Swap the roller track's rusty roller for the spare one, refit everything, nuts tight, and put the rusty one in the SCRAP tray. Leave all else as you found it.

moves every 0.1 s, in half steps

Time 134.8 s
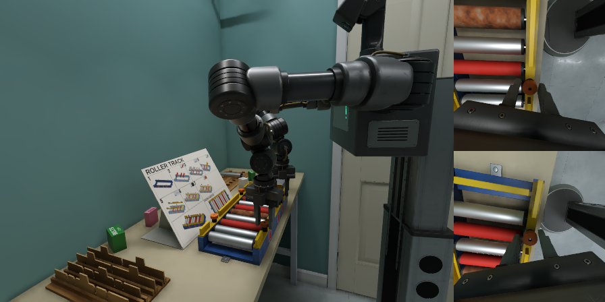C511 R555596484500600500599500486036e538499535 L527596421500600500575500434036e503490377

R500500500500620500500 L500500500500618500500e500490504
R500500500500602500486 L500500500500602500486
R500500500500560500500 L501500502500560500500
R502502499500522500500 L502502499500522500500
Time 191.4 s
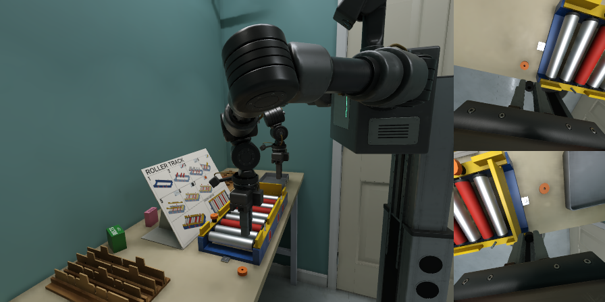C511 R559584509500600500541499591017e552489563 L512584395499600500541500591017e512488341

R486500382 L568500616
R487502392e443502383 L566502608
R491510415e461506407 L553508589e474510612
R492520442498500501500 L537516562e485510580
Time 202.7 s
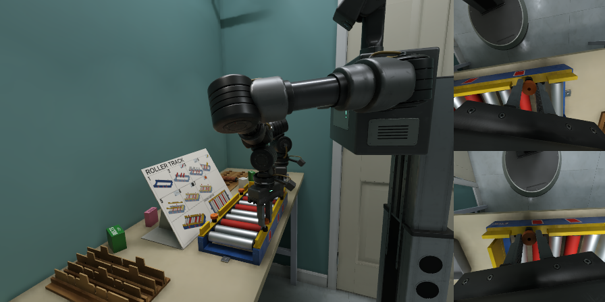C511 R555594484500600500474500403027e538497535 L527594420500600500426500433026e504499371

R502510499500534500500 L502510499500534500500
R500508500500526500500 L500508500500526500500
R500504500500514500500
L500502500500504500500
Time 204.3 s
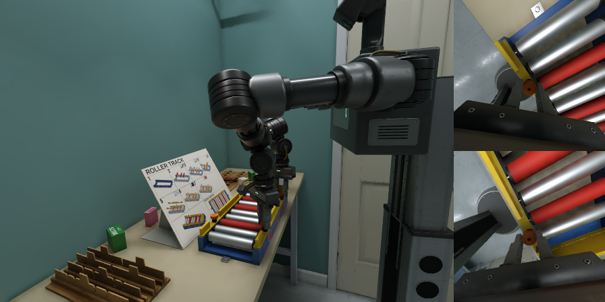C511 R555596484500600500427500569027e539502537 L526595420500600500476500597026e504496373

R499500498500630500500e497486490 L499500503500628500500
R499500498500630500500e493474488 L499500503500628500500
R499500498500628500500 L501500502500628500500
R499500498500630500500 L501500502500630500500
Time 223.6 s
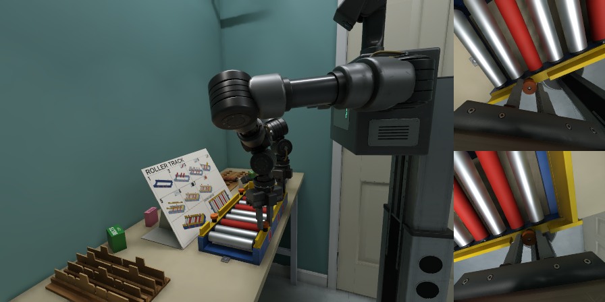C511 R555596484500600500560500580027e538498534 L527596420500600500594500535026e504496374

R498500501500632500500e503506501 L498500501500630500500
R498500501500630500500 L499500503500630500500
R498500501500628500500 L499500503500630500500
R498500501500628500500e501504502 L499500503502628499500e500486504
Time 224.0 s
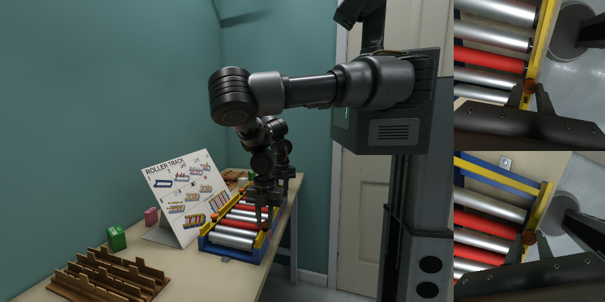C511 R555596483500600500600500503027e538499535 L527596420500600500585500448026e503494375

R498500501500630500500 L499500503502628499500
R498500501500630500500 L499500503500628500500
R498500501500630500500 L501500502500630500500
R498500501500620500500e501504502 L501500502500622500500
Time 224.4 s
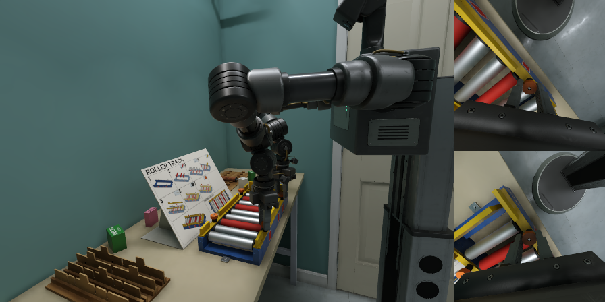C511 R555596484500600500565500424027e539501536 L527596421500600500514500401026e503492376

R500500500500578500500 L500500500500580500500
R500500500500534500500 L500500500500534500500
hold
hold
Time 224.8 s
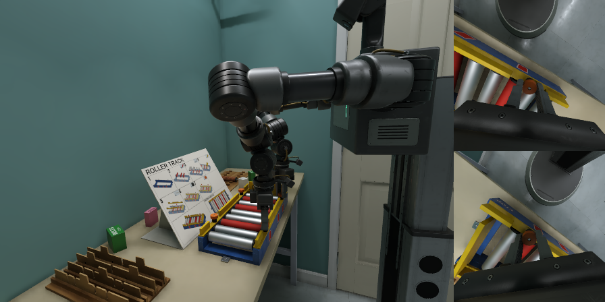C511 R555596484500600500544500410027e539501536 L527596421500600500489500401026e503492377

R500500500500500500510 L500498500500500500510
hold
hold
hold
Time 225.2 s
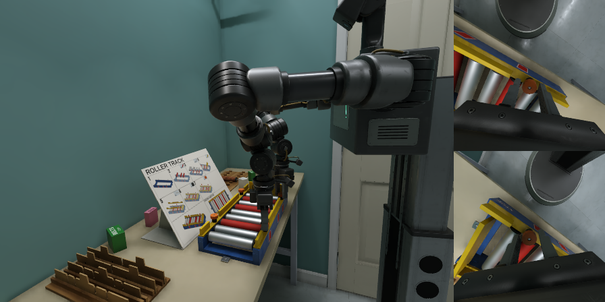C511 R555596484500600500544500410037e539501536 L527596421500600500489500401036e503491376

R500500500500492500500 L501500502500492500500
R500500500500454500500 L500500500500454500500e500500500
R500500500500410500500 L500500500500410500500
R501498502500384500500 L500500500500384500500
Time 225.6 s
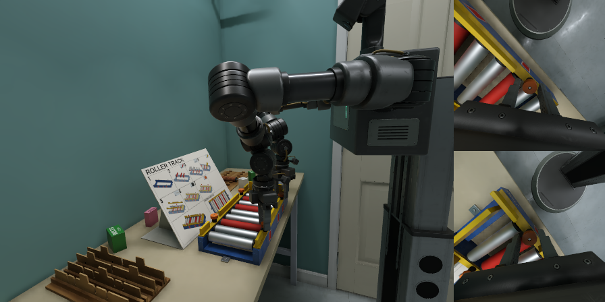C511 R555596484500600500576500435037e539501536 L527596421500600500529500404036e503492376

R500498500500380500500e499490494 L500500500500380500500
R500500500500378500500 L500500500500378500500
R502500499500378500500 L500500500500378500500e499504494
R502500499500380500500 L502502499500380500500
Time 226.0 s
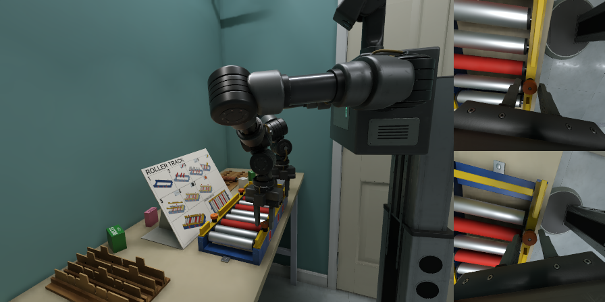C511 R555596484500600500599500514037e538499535 L527596421500600500591500458036e503494375

R500500500500380500500e498492492 L500500500500380500500
R500500500500380500500 L500500500500380500500
R500500500500378500500 L500500500500378500500
R500498500500378500500e498490497 L502500499500376500500e501508497
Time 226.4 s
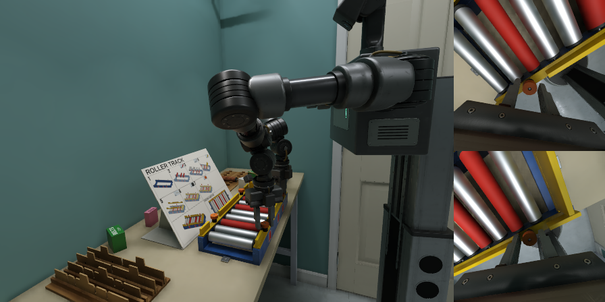C511 R555596484500600500556500583037e538498534 L527596421500600500592500540036e504496374

R500500500500380500500 L500500500500378500500
R500500500498380501500 L501498502500380500500
R500500500498380501500e500492496 L500500500500380500500
R501500502500378500500 L500500500500378500500
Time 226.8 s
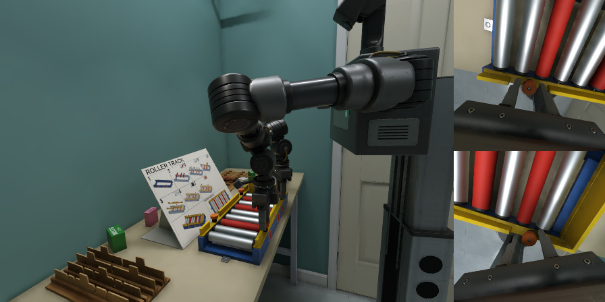C511 R555596484500600500476500597037e538496534 L527596421500600500531500595036e504498372

R500500500500380500500 L500500500500380500500e501506497
R500498500500380500500 L502500499500380500500
R500500500500378500500e497490495 L500500500500378500500
R503500501500378500500 L500500500500378500500
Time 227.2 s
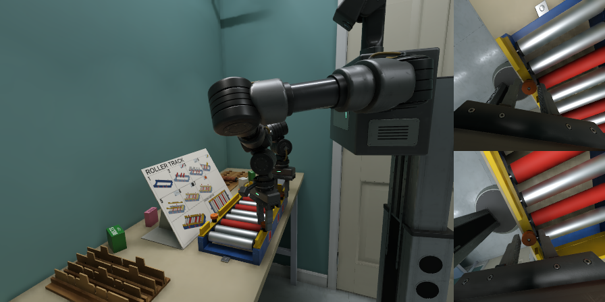C511 R555596484500600500412500547037e537495532 L527596421500600500451500587036e504500371

R500500500500380500500 L500500500500380500500e501502502
R500500500500378500500 L500500500500378500500
R500500500500378500500e497490495 L500498500500378500500
R502500499500378500500 L500500500499378498500
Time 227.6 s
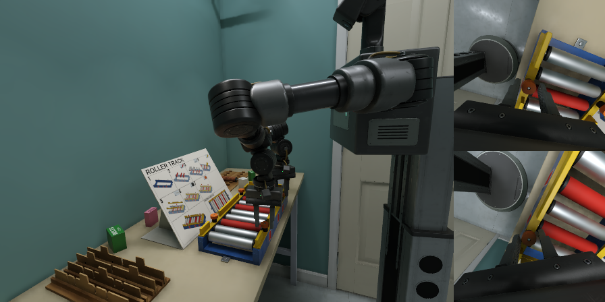C511 R555596484500600500406500466037e537493531 L527596421500600500402500521036e504501371

R500498500500378500500 L500500500499378498500
R500500500499380498500e497490499 L500500500500378500500
R500500500499388498463 L500500500500388500464e500500500
R500500500500424500500 L501500502500426500500
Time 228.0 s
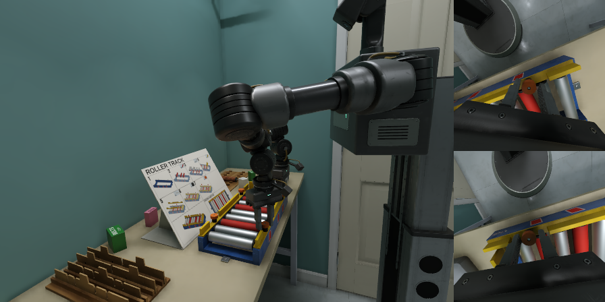C511 R555596484500600500459500409036e537491530 L527596421500600500416500445034e504503370

L501498502500468500500
hold
R500500500500508500500 L500498500500506500500
R500500500500544500500 L500500500500544500500e498488504
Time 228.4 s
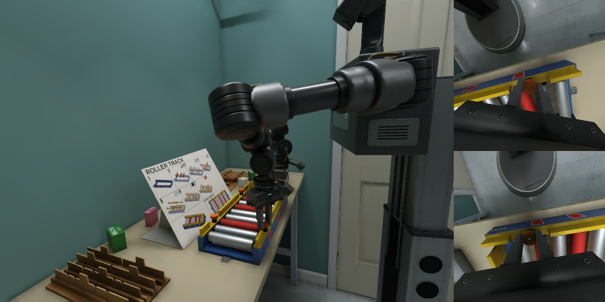C511 R555596484500600500461500408027e536491530 L527596421500600500418500443025e504502371

R500500500500584500500 L500500500500586500500
R500500500500608500500 L500500500500608500500
R500500500500614500500 L499500498500614500500
R500500500500614500500e501506506 L499500498500614500500
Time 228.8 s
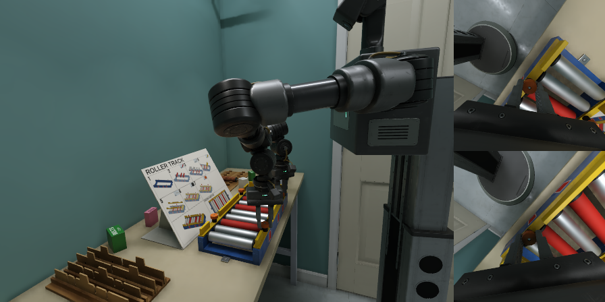C511 R555596484500600500409500458027e537493531 L527596421500600500401500512025e504501372

R499500498500614500500 L499500498500614500500
R499500498500614500500 L499500498500614500500e498486504
R499500498500614500500 L499500498500614500500
R499500498500614500500 L497500499500614500500
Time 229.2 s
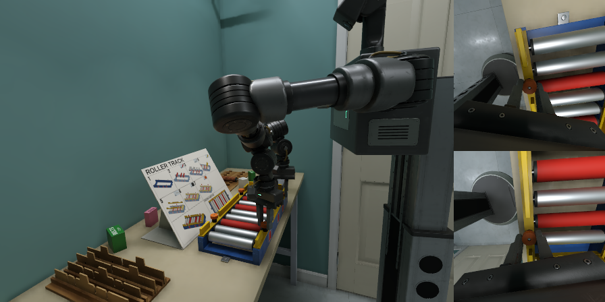C511 R555596484500600500406500535027e537494532 L527596421500600500439500579025e504499373

R499500498500616500500e501504502 L497500499500614500500
R499500498500614500500 L497500499500614500500
R497500499500614500500 L497500499500614500500e499488507
R497500499500614500500 L496500500500614500500
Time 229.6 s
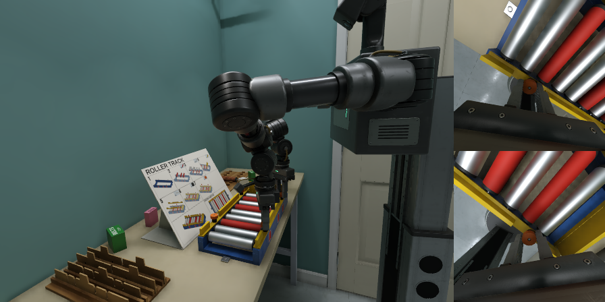C511 R555596484500600500459500591027e538496533 L527596421500600500514500599025e504497373

R497500499500614500500 L497500502500614500500
R497500499500614500500e501504502 L497500502500614500500e499488510
R497500499500610500500 L497500502500610500500
R497500499500594500500 L497500502500594500500
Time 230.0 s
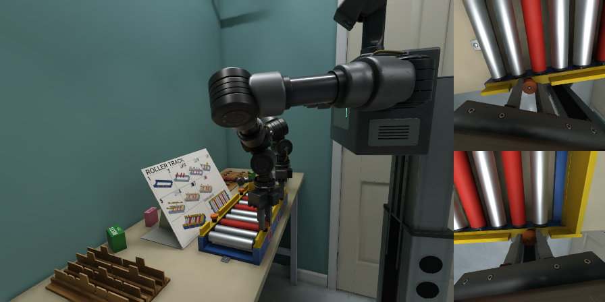C511 R555596484500600500534500594027e538497534 L527596420500600500579499562025e503495374

R498500501500576500500 L497498502500574500500
R498500501500564500500 L498498504500562500500
R498500501500560500500 L498498504501560502500
R498500501500560500500e500500500 L498498504501560502500
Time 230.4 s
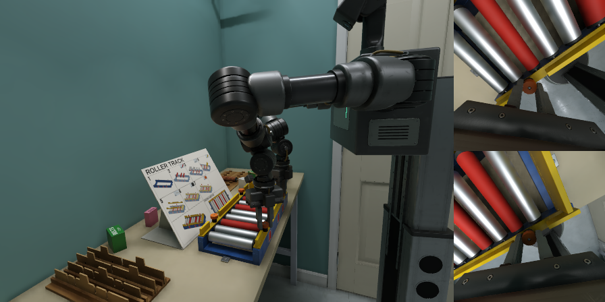C511 R555596484500600500572500570027e538499534 L527596420500600500598500521025e503494374

R498500501500560500500 L498498504501560502500
R498500501500560500500 L499498503500560500500e499486510
R498500501500560500500 L499498503500560500500
R498500501500560500500 L499498503500560500500
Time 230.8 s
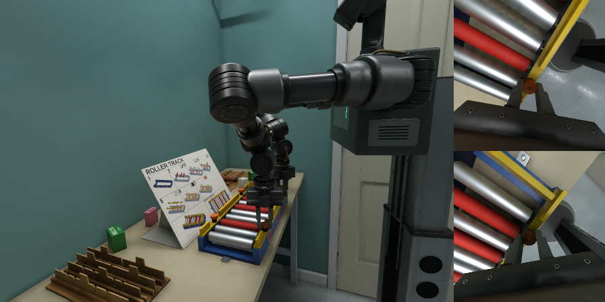C511 R555596483500600500594500535027e538499534 L527596420500600500598500481025e503493376

R498500501500556500500 L499498503500560500500
R498500501499544498500 L499498503500548500500
R498500501499530498500 L499498503500532500500
R498500501500522500500e498494501 L499498503500524500500
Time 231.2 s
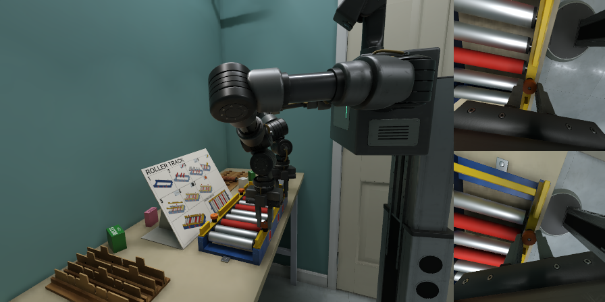C511 R555596483500600500600500507027e538500535 L527596420500600500589500454025e503492376

R498500501500520500500 L499498503500522500500
R500500500500496500500 L500500500500496500500
hold
hold
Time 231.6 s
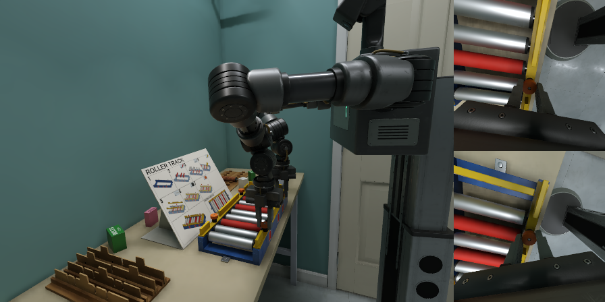C511 R555596483500600500600500507027e538499535 L527596420500600500588500453025e503492376

hold
R500500500500500500500
R500500500500504500500 L498500501500498500500
R500500500500522500500
R500500500500542500500
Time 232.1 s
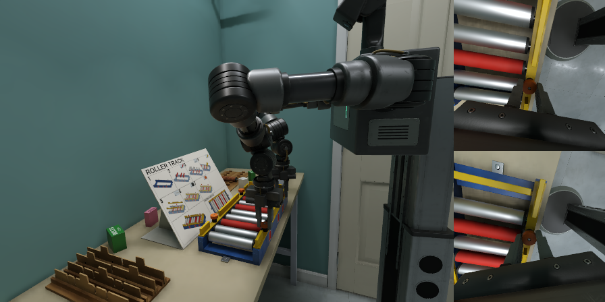C511 R555596483500600500600500497027e538499535 L527596420500600500589500453025e503492376

R500500500500554500500
R500500500500556500500
R500500500500556500500
R500500500500556500500
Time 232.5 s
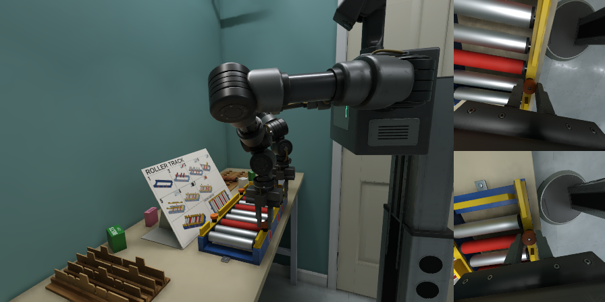C511 R555597483500600500591500460027e538501535 L527596420500600500589500454025e503492376

R500500500500556500500
R500500500500556500500
R500500500500556500500
R500500500500556500500
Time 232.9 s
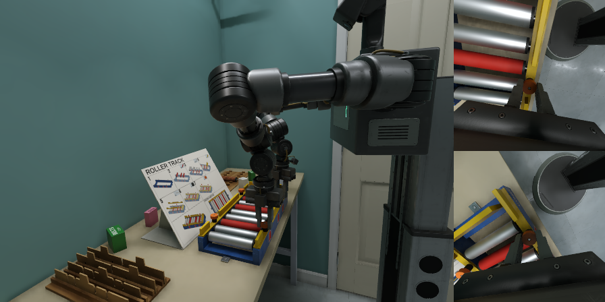C511 R555597484500600500569500428027e539502536 L527596420500600500589500454025e503492376

R500500500500556500500
R500500500500554500500
R500500500500534500500e499498498
R500500500500514500500
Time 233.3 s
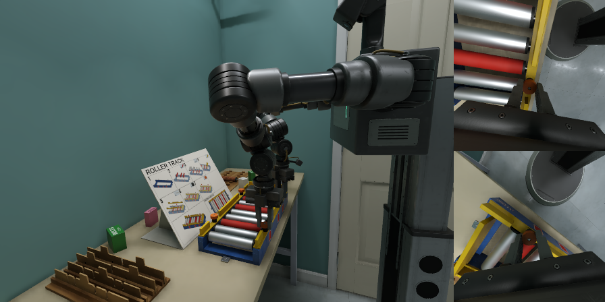C511 R555597484500600500545500411027e539502536 L527596420500600500589499454025e503492376

hold
hold
R500500500500500500510
hold
hold
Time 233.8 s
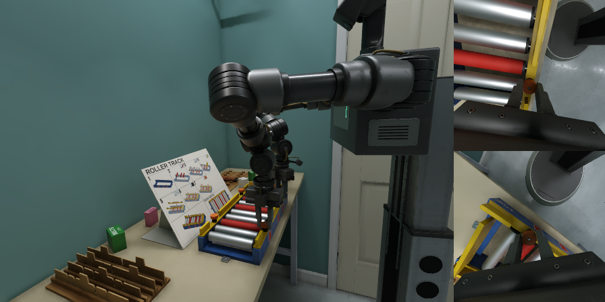C511 R555597484500600500545500410036e539502536 L527596420500600500589499454025e503492376

hold
R500500500500492500500
R500500500500454500500
R500500500500410500500
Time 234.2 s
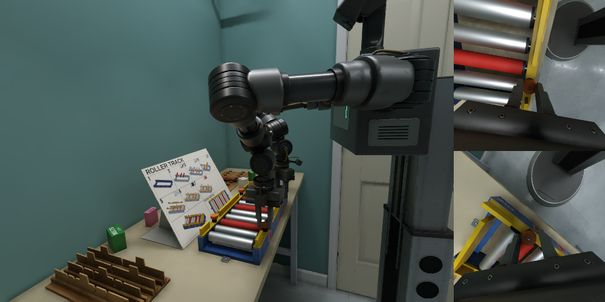C511 R555597483500600500554500416037e539502536 L527596420500600500589499454025e503492376

R500500500500384500500e498492497
R498500501500380500500
R499500503500380500500
R499500503500378500500e498488497
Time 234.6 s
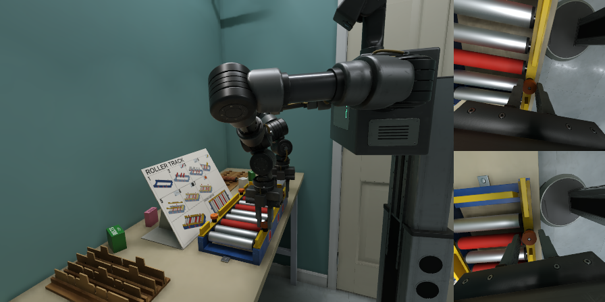C511 R555597483500600500598500482037e539501535 L527596420500600500589500454025e503492376

R500500500500378500500
R500500500500380500500
R500500500500380500500
R498500501500378500500
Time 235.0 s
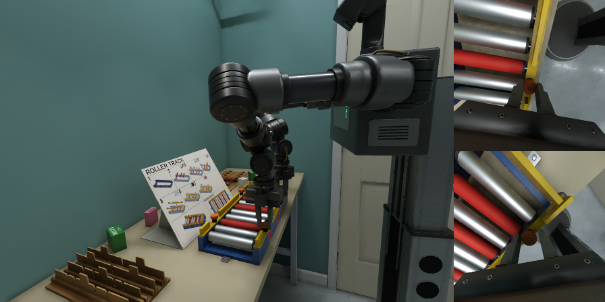C511 R555597484500600500579500562037e538499535 L527596420500600500589499454025e503492376

R498500501500378500500e499492494
R500500500500386500464
R500500500500424500500
hold
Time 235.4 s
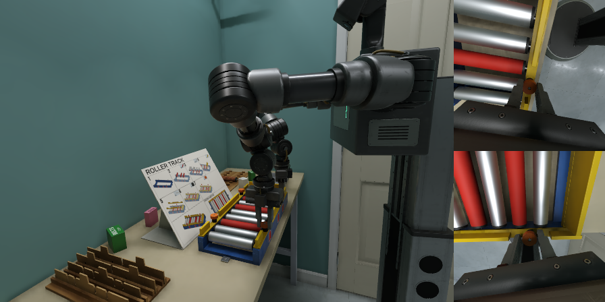C511 R555597484500600500518500598027e538498534 L527596420500600500589499454025e503492376

hold
R498500501500504500500
R498500501500526500500
R498500501500548500500
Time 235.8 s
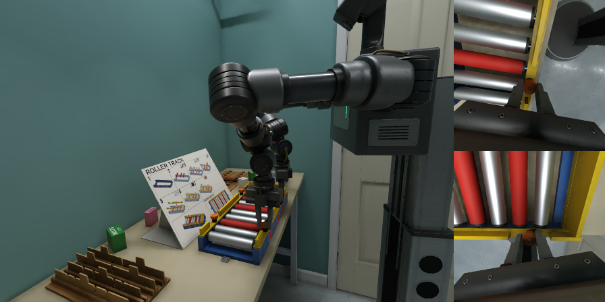C511 R555597484500600500521500598026e538498534 L527596420500600500589499454025e503492376

R498500501500560500500e501502502
R498500501500562500500
R498500501500562500500
R498500501500562500500
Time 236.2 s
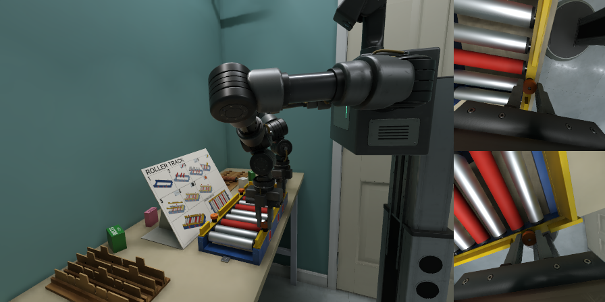C511 R555597484500600500559500581026e538499535 L527596420500600500589499454025e503492376

R498500501500562500500e501500497
R498500501500560500500
R498500501500548500500
R500500500500488500500 L500500500
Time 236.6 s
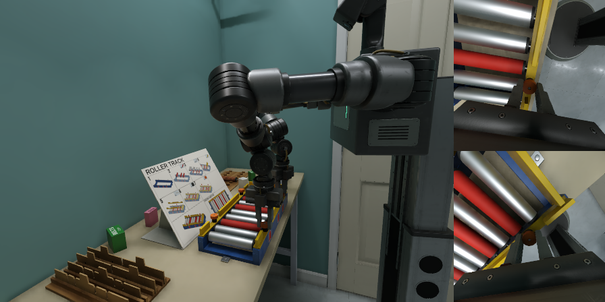C511 R555597484500600500584500554026e538499535 L527596420500600500589499454025e503492376

hold
R500500500500480500500
hold
hold
R500500500500496500515 L500500500500500500515
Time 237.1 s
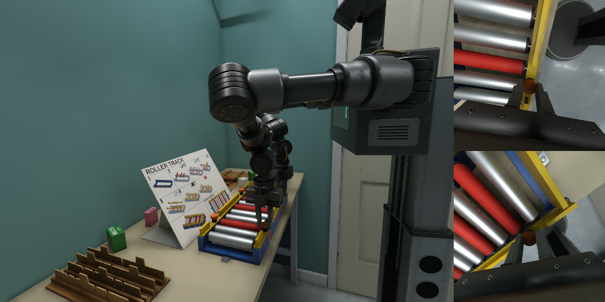C511 R555597484500600500578500563025e538499535 L527596420500600500589500454025e503492376

hold
hold
hold
hold
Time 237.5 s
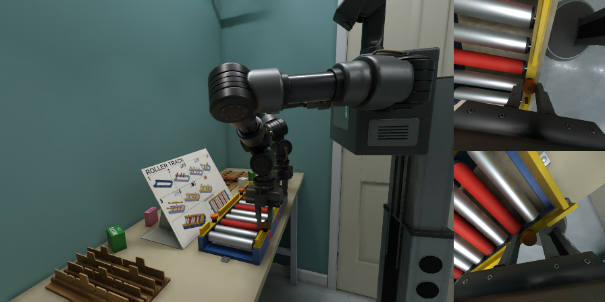C511 R555597484500600500577500564040e538499535 L527596420500600500589500454033e503492376

hold
L500500500
hold
R500494500 L500498500
R500474500 L500492500
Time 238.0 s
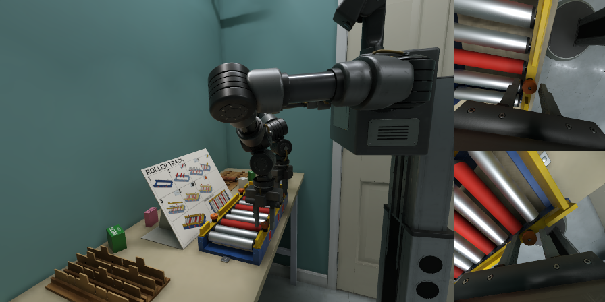C511 R555596484500600500577500564040e538499535 L527596420500600500589500454040e503492376

R498454504500500500510 L500484500
R489436520501498502500 L500472500
R475438542501496502500 L502462499
R456460573502492503500 L497444499
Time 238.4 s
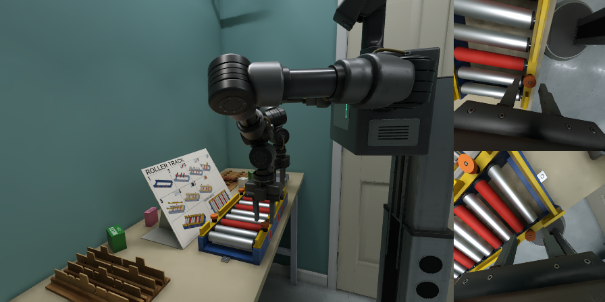C511 R551584489499600500575500566050e539489540 L527590420500600500589500454040e503488376

R442486597503488505500e543468595 L495430498
R435498613504486507500 L486422496
R430500616502486508500 L483420491
R430500616504486507500 L480422489
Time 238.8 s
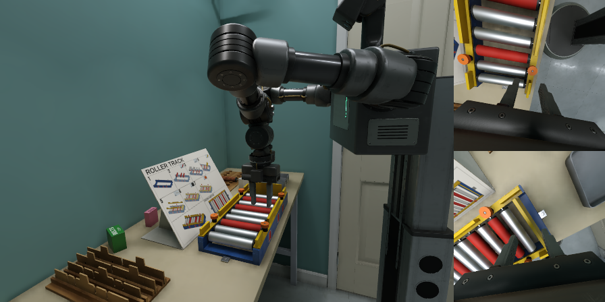C511 R538584512495600502569502573050e550484559 L524575419500600500589500454040e505475371

R429498614505484509500 L478422485e520430470
R431498613505484509500 L476422486
R432500615505486509500 L476420486
R432500615507486508500e543492543 L477422488
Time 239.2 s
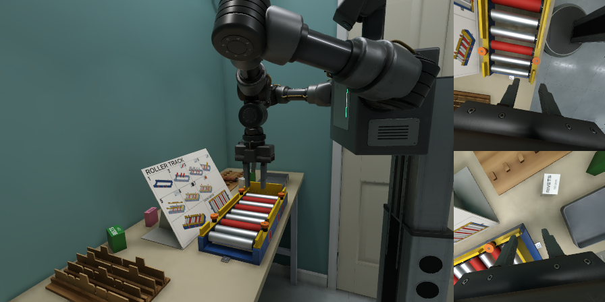C511 R524583535489599504561503579050e561484573 L519558416500600500589500454040e509462364

R429500614507486508500e535492533 L477422488
R429500614506486506500e525498523 L476422486
R430498616506486506500e520502519 L476420486
R430500616507484508500e515512514 L476424486
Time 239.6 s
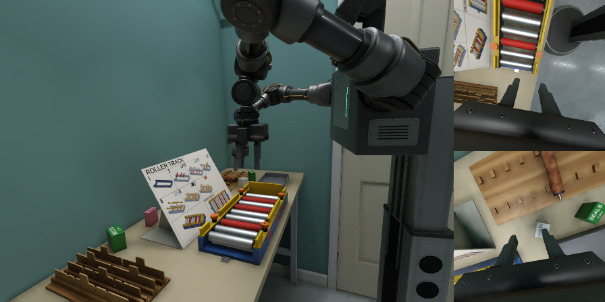C511 R510583558485599507553502585050e567483578 L514543414500600500589500454040e515451358

R429500614507484508500e511524512 L476422486
R429500614507486508500e497520499 L477420488
R434504611507486508500 L479424487
R437512600507486508500 L481434488e535452492
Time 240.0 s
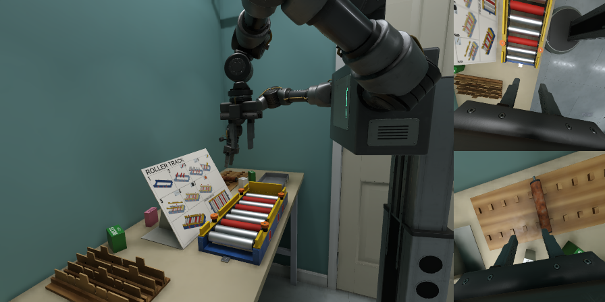C511 R497584581479597509543501590050e567487579 L510527411500600500589500454040e521442353

R444528584506488506500 L482444489e536450498
R460548559505492504500 L487460494e527464503
R474564535 L492474498e514482501
R487566514e484564477
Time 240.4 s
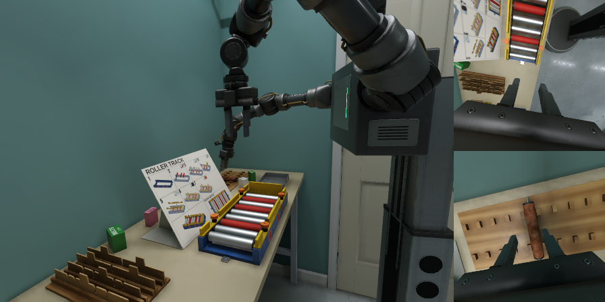C511 R490593593477597510539500592050e561496573 L507520410500600500589500454040e527435353

R495556503
R499532498
hold
hold
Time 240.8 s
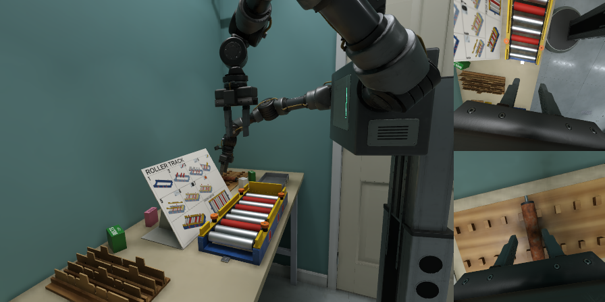C511 R489599593476597510539500592050e559503570 L507520410500600500589499454040e527435353

hold
hold
R506514503500500500494
R513530506500502500500
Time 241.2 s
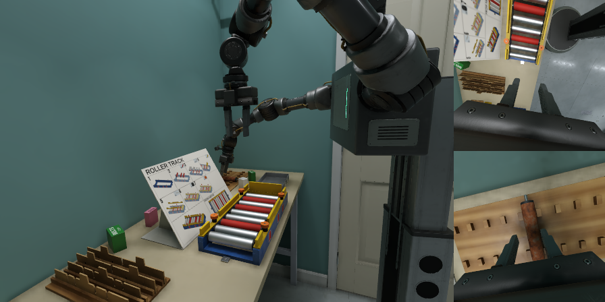C511 R490601593477597510539500592044e559503571 L507520410500600500589500454040e527435353

R515544505
R506546503
R503540501
R500526500
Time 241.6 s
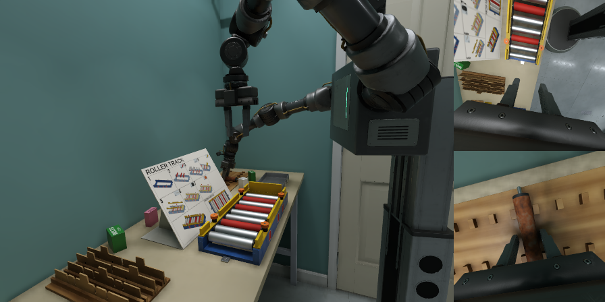C511 R491609594477597510540500592044e559510569 L507520410500600500589500454040e527435353

R500512500
hold
L502498499
R500498500500500500472
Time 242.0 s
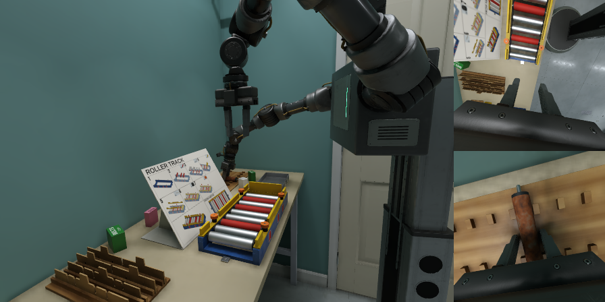C511 R492610594477597510540500592044e559511568 L507519410500600500589500454040e527435353

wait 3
R500500500
hold
hold
R500480500
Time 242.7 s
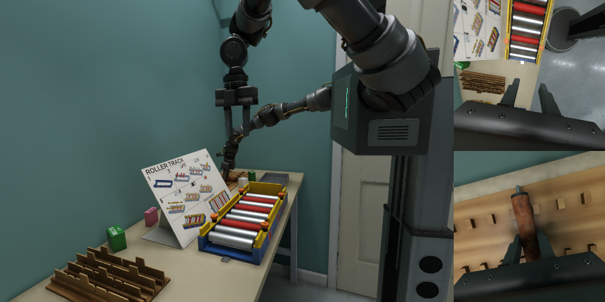C511 R492610594477597510540500592031e559511568 L507519410500600500589500454040e527435353

R500456500
R500420500
R508398498498502501500
R530392492497514499500
